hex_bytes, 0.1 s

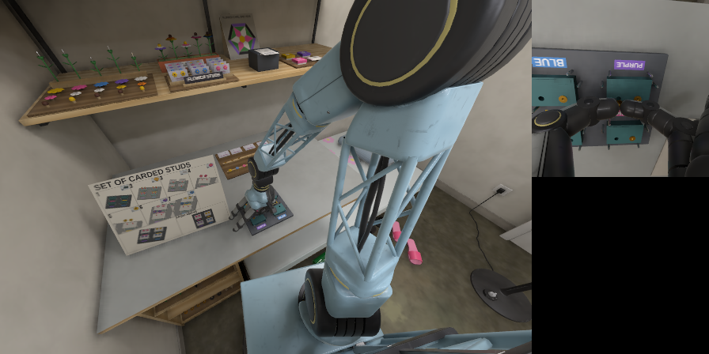R -30 678 422, -7 100 -4, -88 -8 -47, 0, tips 0 -14 158, 30 120 162, 0 10 159, -30 115 164. Base. Camera 1496, 0 72 69, 100 0 0

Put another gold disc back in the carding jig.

8037F9817800800800FFF800800800800800800800800800800800800800800800
